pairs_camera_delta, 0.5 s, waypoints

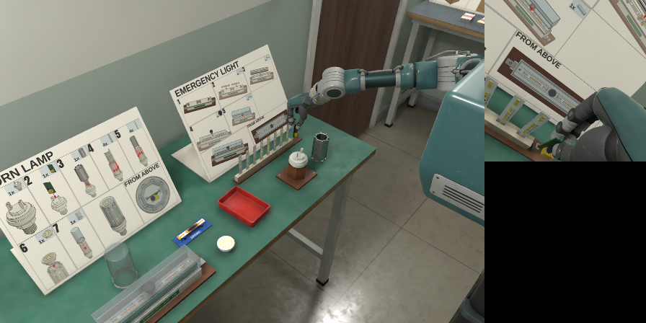R 182 -123 1368, -1 76 65, -72 -46 52, 0, tips 15 40 125, 24 53 126, 7 54 125, -10 41 60, -21 41 54. Base. Camera 874, 0 -76 -66

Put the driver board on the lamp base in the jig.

position x=-2 y=-42 z=-86 grip=+1 thumb thumb_x=+1 thumb_y=+6 thumb_z=-2 index index_x=-1 index_y=-4 index_z=-2 middle middle_x=+0 middle_y=-2 middle_z=-1 ring ring_x=+0 ring_y=-1 ring_z=+1 little little_x=+1 little_y=-1 little_z=+1 | base forward=+0 left=+0 turn_left=+0.0
